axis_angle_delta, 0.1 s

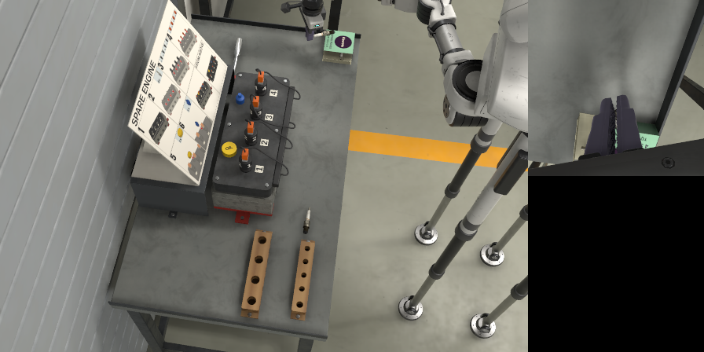R 740 -352 69, 0 0 -100, 53 -85 0, 4. Base. Camera 463 1059 1681, 14 -46 -87, -96 -29 0

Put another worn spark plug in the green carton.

position: -0.8 0.2 0.1; rotation: 0.00 0.00 1.00 16.5; gripper: 0.0
base: 0.0 0.0 0.0
